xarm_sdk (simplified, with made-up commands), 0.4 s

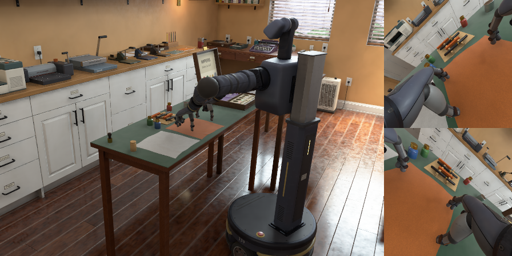R 417 208 814, 1 3 -100, 94 35 2, 79, tips 15 -1 124, 24 94 125, 7 94 125, -10 41 66, -21 39 60. L 360 398 814, 3 -2 -100, -97 -22 -2, 80, tips 15 1 124, 24 -94 125, 6 -94 125, -10 -40 66, -21 -39 60. Base. Camera -1050 1496 1510, 72 -59 -37, -62 -78 3
right.set_servo_cartesian([417.0, 207.8, 814.2, 179.0, -1.5, 110.7])
right.set_gripper_position(703)
right.move_thumb(14.7, -0.6, 124.4)
right.move_index(23.7, 93.8, 125.4)
right.move_middle(6.7, 93.7, 125.2)
right.move_ring(-9.7, 40.6, 65.9)
right.move_little(-21.4, 38.8, 59.7)
left.set_servo_cartesian([360.1, 397.9, 814.4, -178.7, -1.7, -77.2])
left.set_gripper_position(706)
left.move_thumb(14.8, 0.8, 124.4)
left.move_index(23.8, -94.0, 125.3)
left.move_middle(6.3, -93.9, 125.0)
left.move_ring(-9.9, -40.1, 66.0)
left.move_little(-21.5, -39.3, 59.8)
base.move(0.0, 0.0, 0.0)

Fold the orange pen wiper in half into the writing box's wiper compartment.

right.set_servo_cartesian([417.0, 207.4, 807.7, 179.0, -1.5, 110.7])
right.set_gripper_position(700)
right.move_thumb(14.7, 0.2, 124.4)
right.move_index(23.7, 94.0, 125.4)
right.move_middle(6.7, 93.9, 125.2)
right.move_ring(-9.8, 40.8, 65.5)
right.move_little(-20.8, 39.5, 58.9)
left.set_servo_cartesian([360.2, 398.5, 807.7, -179.2, -1.6, -77.6])
left.set_gripper_position(708)
left.move_thumb(15.0, 0.6, 124.4)
left.move_index(23.8, -94.2, 125.3)
left.move_middle(6.3, -93.4, 125.0)
left.move_ring(-9.9, -39.9, 65.8)
left.move_little(-21.3, -39.3, 60.0)
